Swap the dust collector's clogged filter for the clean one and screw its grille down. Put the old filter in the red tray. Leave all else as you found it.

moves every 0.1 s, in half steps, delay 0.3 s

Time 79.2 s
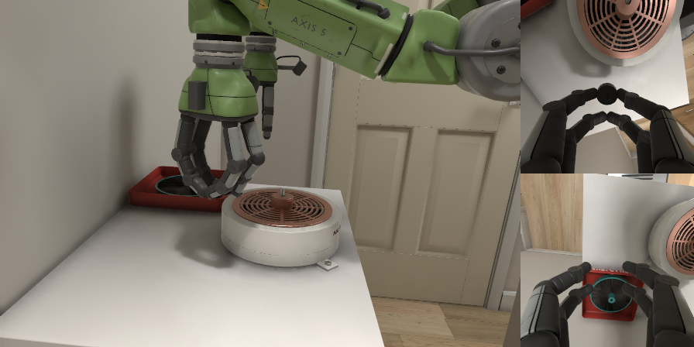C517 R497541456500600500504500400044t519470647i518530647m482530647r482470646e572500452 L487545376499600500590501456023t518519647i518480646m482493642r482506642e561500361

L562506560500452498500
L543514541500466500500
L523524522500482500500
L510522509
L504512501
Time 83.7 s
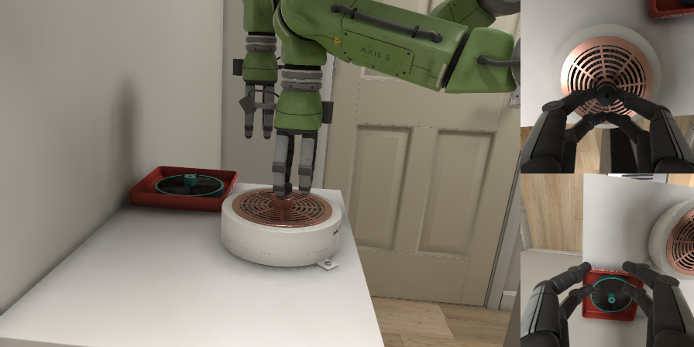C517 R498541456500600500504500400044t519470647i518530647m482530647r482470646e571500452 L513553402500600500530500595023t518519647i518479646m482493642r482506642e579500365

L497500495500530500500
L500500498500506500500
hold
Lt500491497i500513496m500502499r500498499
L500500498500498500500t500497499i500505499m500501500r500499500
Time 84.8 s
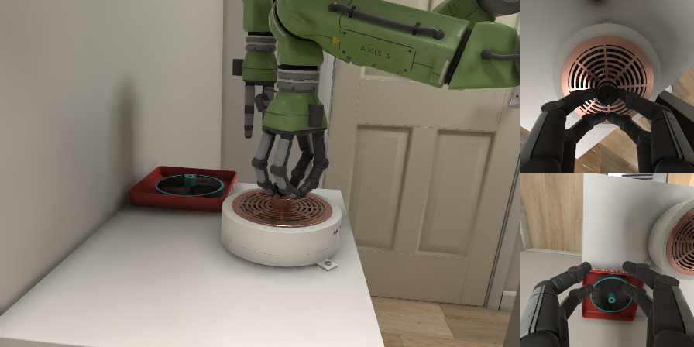C517 R497541456500600500504500400044t519470647i518530647m482530647r482470646e571500452 L511553399500600500579500561027t518521647i518478646m482492642r482507642e579498364

L495498513500384502500t500503499i500498500m500488503r500513503
L492498508500384502500m500491503r500510503
L491498504500384500500t500499500m500494502r500506502
L492498500500384500500r500504501
L493498496500382500500r500502501
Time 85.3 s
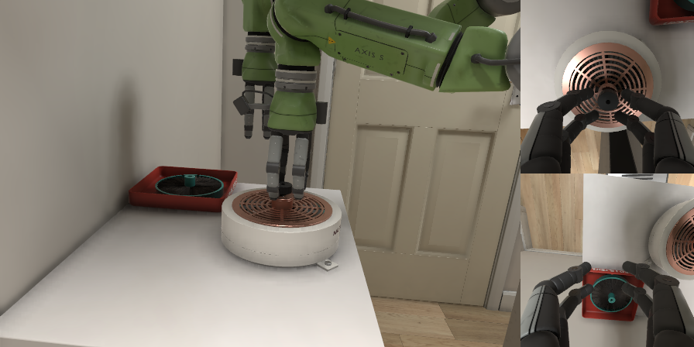C517 R497541456500600500504500400044t519470647i518530647m482530647r482470646e572500452 L511553403500600500509500600038t518527646i518473646m482479645r482521645e578500366

L497498497500382500500
L499498498500384500500
L500498498500384500500
L502498499500384500500
L502498499500384500500
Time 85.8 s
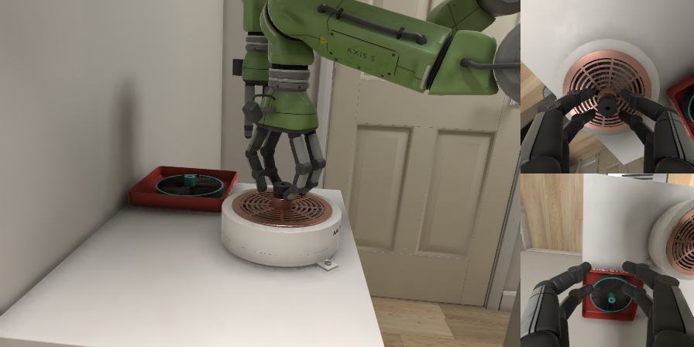C517 R497541456500600500504500400044t519470647i518530647m482530647r482470646e572500452 L508553403500600500419500559036t518526646i518474646m482475647r482526647e576501367

L502498500500384500500
L502500499500384500500
L502500499500382500500
L502498499500382500500
L502498500500384500500
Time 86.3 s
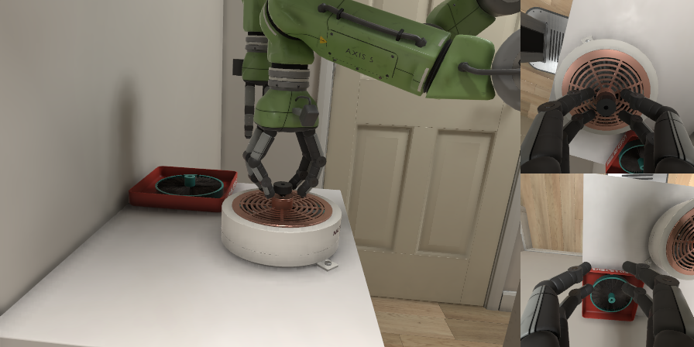C517 R498541456500600500504500400044t519470647i518530647m482530647r482470646e572500452 L508553403500600500408500461036t518526646i518474646m482475647r482526647e575503367

L502498500500384500500
L500498500500384500500
L502498499500384500500
L503498497500384500500
L502498499500382500500
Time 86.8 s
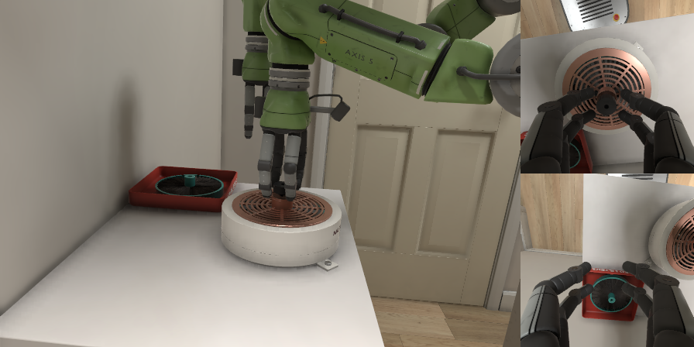C517 R498541456500600500504500400044t519470647i518530647m482530647r482470646e572500452 L508553403500600500486500401036t518526646i518474646m482475647r482526647e575505367

L502498499500382500500
L502500499500384500500
L502498499500384500500
L500498500500384500500
L502498499500390500500
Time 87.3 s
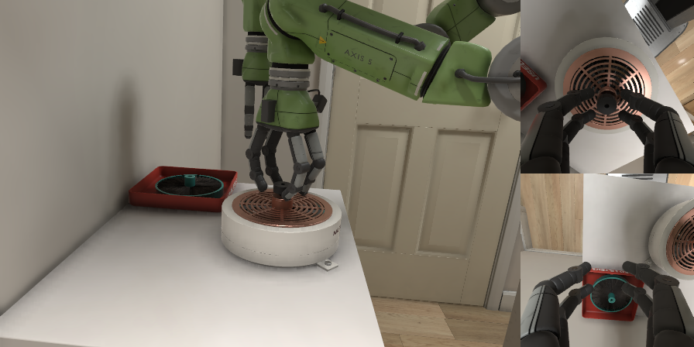C517 R498541456500600500504500400044t519470647i518530647m482530647r482470646e572500452 L508553403500600500578500437036t518526646i518474646m482475647r482526647e575506367

L502498499500430500500
L502498499500472500500
hold
hold
Lt500498500i500502500m500503500r500497500
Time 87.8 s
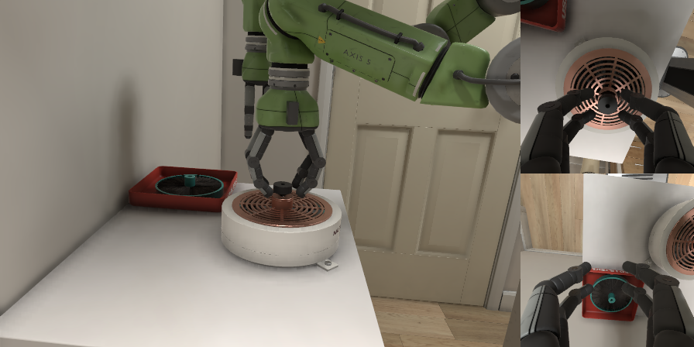C517 R497541456500600500504500400044t519470647i518530647m482530647r482470646e572500452 L508553403501600500599499514036t518526646i518474646m482475647r482526647e575506367

L502500499500504502500t500496500i500504500m500505500r500495500
L502500499500506502500i500504500r500495500
L502498499500506500500t500496500i500504500m500505500r500495500
L502498499502506500500t500496500i500504500m500505500r500495500
L500498498502506500500i500504500m500505500r500495500
L502498499500506500500t500496500i500504500m500505500r500495500
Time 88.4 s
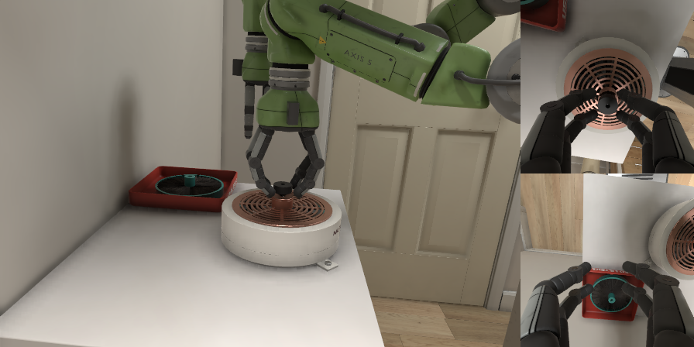C517 R498541456500600500504500400044t519470647i518530647m482530647r482470646e572500452 L508553403500600499599500512029t518523646i518477646m482479647r482521647e575506367

L502498500500506500500t500496501i500504500m500505500r500495500
L502498500500506500500i500504500m500505500r500495500
L502498499500506500500t500496500i500504500m500505500r500495500
L502498499500506500500t500495500i500504500m500505500r500495500
L502500499500512500500t500495500i500504500m500505500r500495500
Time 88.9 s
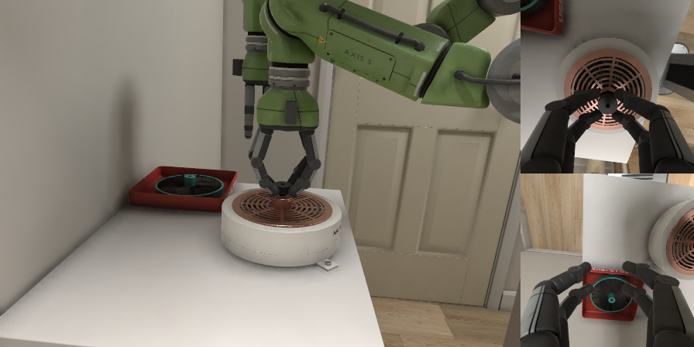C517 R497541456500600500504500400044t519470647i518530647m482530647r482470646e572500452 L508552403500600500600500506018t518516647i518483646m482486647r482514647e575506367

L500500500500548500500t500500499i500504500m500505500r500494500
L500498498500588500500t500501499i500505500m500506499r500499499
L500500498500610500500i500505500m500505500
L502500499500614500500t500496499i500504498m500505498r500493497
L504500499500616500500t500490497i500512494m500509495r500486494
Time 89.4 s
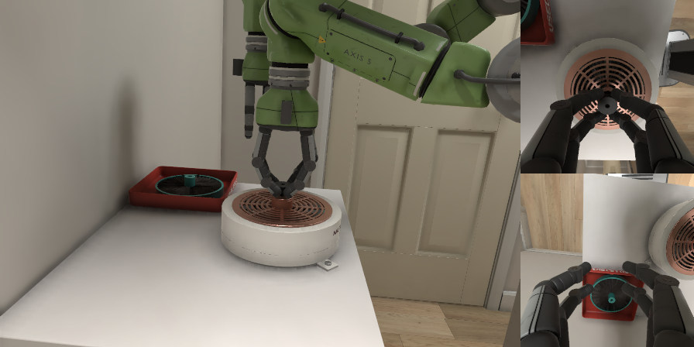C517 R498541456500600500504500400044t519470647i518530647m482530647r482470646e572500452 L508552403500600500598500482009t519513647i518488647m482492647r482510648e575506367

L504500499500616500500t500486495i500519491m500516491r500480491
L502498499500616500500t500487494i500520490m500518490r500480490
L502498499500616500500r500482491
L502498499500614500500t499489495m500516491r500482491
L502498499500614500500
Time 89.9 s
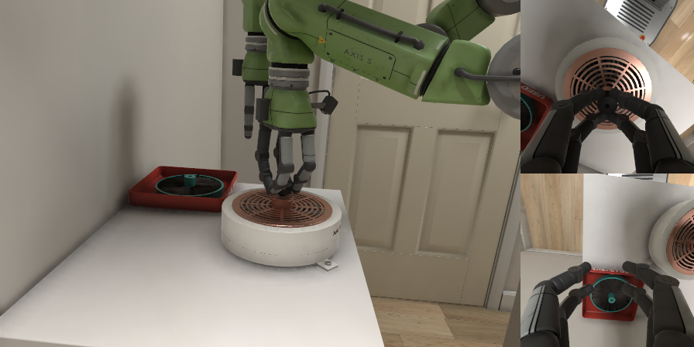C517 R497541456500600500504500400044t519470647i518530647m482530647r482470646e572500452 L508553403500600499538499407004t519509645i518489646m482497645r482504645e575505367

L502498499500616500500
L502498499500616500500
L503498497500616500500
L503498497502616500500
L503498497500614500500
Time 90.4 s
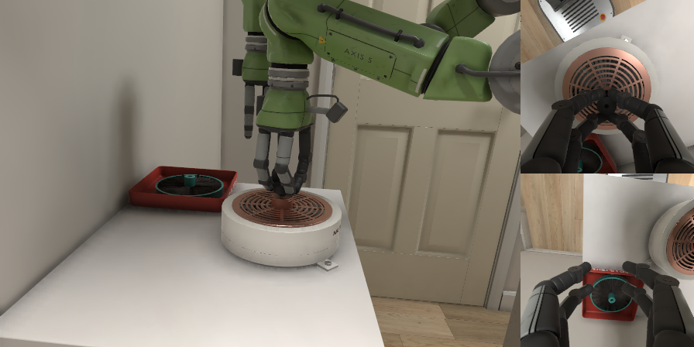C517 R497541456500600500504500400044t519470647i518530647m482530647r482470646e572500452 L508553403500600500441500419002t519508645i518490646m482497645r482504645e575504367

L503498497500614500500
L503498497500616500500
L501498496500616500500
L501498494500616500500
L501498494500614500500
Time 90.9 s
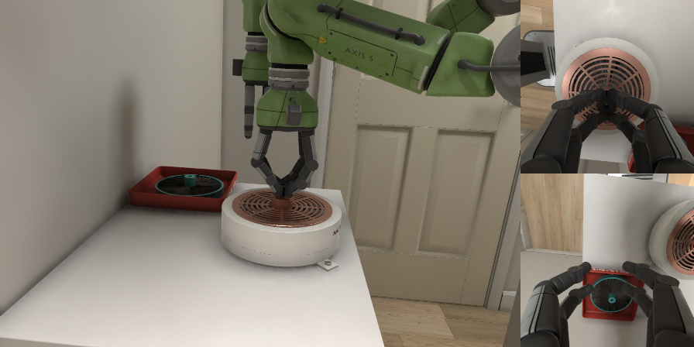C517 R498541456500600500504500400044t519470647i518530647m482530647r482470646e572500452 L508553403500600500400500507002t519508645i518490646m482497645r482504646e575502367

L501498494502614500500
L499498496502614500500
L499498496500616502500
L499498496500616502500
L499498496500616500500
